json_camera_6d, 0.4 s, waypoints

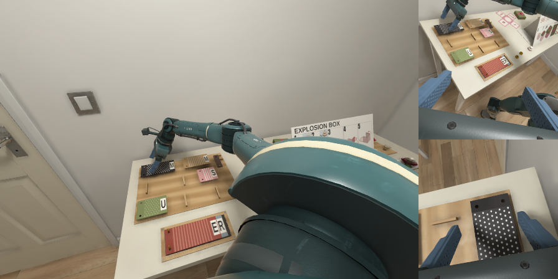R -260 106 736, -52 78 35, -28 -54 79, 88. L -280 152 188, 45 13 88, 87 16 -47, 110. Base. Camera 570, 0 -82 -57
{"right": {"position": [-0.260, 0.106, 0.736], "rotation": [-0.808, -0.313, -0.499, -0.282, -0.539, 0.794], "gripper": 0.088}, "left": {"position": [-0.280, 0.152, 0.188], "rotation": [0.201, -0.979, 0.037, 0.868, 0.161, -0.471], "gripper": 0.110}, "base": [0.000, 0.000, 0.000]}

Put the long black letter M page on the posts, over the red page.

{"right": {"position": [-0.262, 0.103, 0.742], "rotation": [-0.809, -0.313, -0.497, -0.274, -0.547, 0.791], "gripper": 0.088}, "left": {"position": [-0.280, 0.152, 0.187], "rotation": [0.201, -0.979, 0.036, 0.867, 0.161, -0.471], "gripper": 0.110}, "base": [0.000, 0.000, 0.000]}
